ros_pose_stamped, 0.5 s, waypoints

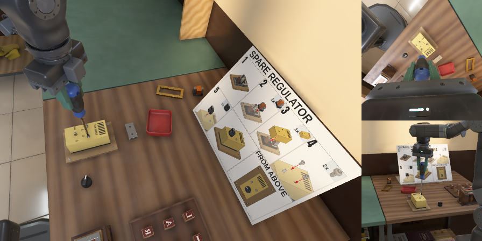R 297 -379 972, 0 0 -100, 82 -57 0, 31. Camera -70 -470 1363, 52 -27 -81, -30 -95 12
pose: {position: {x: 0.2970, y: -0.3793, z: 0.9719}, orientation: {x: -0.885, y: -0.465, z: -0.001, w: 0.002}}
gripper: {position: 0.0315}

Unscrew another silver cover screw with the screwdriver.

pose: {position: {x: 0.2969, y: -0.3781, z: 0.9660}, orientation: {x: -0.945, y: -0.327, z: 0.001, w: 0.000}}
gripper: {position: 0.0223}
